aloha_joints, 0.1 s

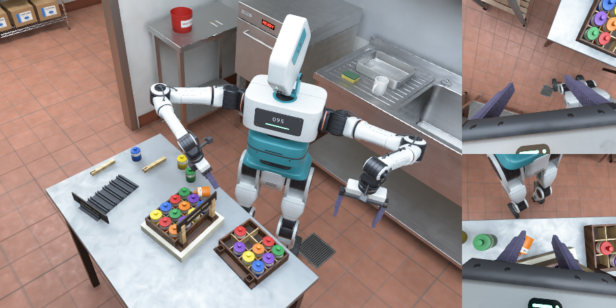R joints 104 66 -107 117 -65 78 87, 342 -217 120, -21 32 -92, 65 75 11, 66. L joints 116 66 -96 98 103 -106 32, 432 378 249, 0 0 -100, -1 -100 0, 128. Torso joints 397. Base. Camera 1437 205 1406, -69 -22 -69, -33 94 4
[2.016, 1.159, -1.674, 1.705, 1.794, -1.845, 0.561, 1.00, 1.810, 1.152, -1.861, 2.050, -1.137, 1.358, 1.513, 0.52, 0.397, 0.000, 0.000, 0.000]

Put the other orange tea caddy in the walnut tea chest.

[2.016, 1.158, -1.675, 1.705, 1.793, -1.845, 0.561, 1.00, 1.803, 1.305, -1.867, 2.047, -1.139, 1.351, 1.564, 0.52, 0.397, 0.000, 0.000, 0.000]
